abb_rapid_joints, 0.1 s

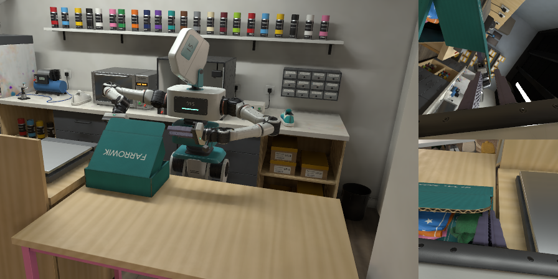R joints 129 79 -126 131 -125 57 66, 524 -318 176, 77 3 -64, -2 -100 -7, 2. L joints 79 53 -84 99 -5 42 37, 484 20 264, 4 -100 0, 64 3 77, 28. Torso joints 329. Base. Camera 1939 622 747, -91 -26 -32, -28 96 4
T_ROB_R: MoveAbsJ [128.9,78.5,-125.5,130.7,-125.1,56.9,66.4], vmax, fine, tool0;
T_ROB_R: g_MoveTo 2.5;
T_ROB_L: MoveAbsJ [79.4,53.2,-84.4,98.8,-4.8,42.2,37.3], vmax, fine, tool0;
T_ROB_L: g_MoveTo 28.5;
Set_torso [328.9];
Set_base [0.0,0.0,0.0];

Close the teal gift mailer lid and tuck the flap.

T_ROB_R: MoveAbsJ [128.8,78.5,-125.6,130.5,-125.0,56.7,66.5], vmax, fine, tool0;
T_ROB_R: g_MoveTo 4.9;
T_ROB_L: MoveAbsJ [79.3,53.0,-84.4,98.4,-4.8,42.5,37.1], vmax, fine, tool0;
Set_base [-0.1,0.0,0.0];
